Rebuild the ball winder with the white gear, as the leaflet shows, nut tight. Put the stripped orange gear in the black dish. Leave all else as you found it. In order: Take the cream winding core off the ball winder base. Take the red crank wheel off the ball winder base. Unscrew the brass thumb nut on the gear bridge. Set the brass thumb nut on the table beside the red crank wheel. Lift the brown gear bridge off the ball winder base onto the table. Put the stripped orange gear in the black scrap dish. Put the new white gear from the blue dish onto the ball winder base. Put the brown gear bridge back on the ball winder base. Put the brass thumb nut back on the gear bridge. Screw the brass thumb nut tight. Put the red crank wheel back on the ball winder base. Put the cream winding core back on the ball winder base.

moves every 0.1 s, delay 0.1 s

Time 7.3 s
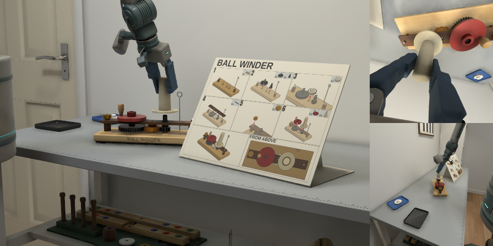C510 R481551686521591537418496557033e421410647

R479495536500496500500
R481499549500493500500
R491512554500492500500
R501525550501492501500
R511537537501492501500
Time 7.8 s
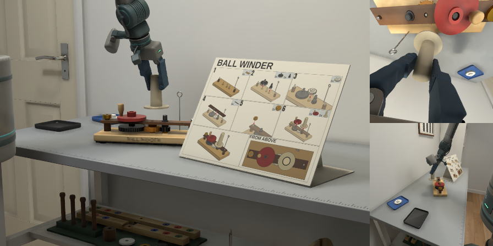C510 R473554709517591538413496548033e420416661

R516541524501493500500
R513535512
R507525504501499499500
R502515500
R500509499
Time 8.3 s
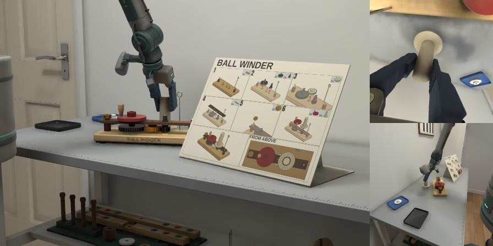C510 R479572719513591540409495541033e428432667

R499506498
R499505499
hold
hold
hold
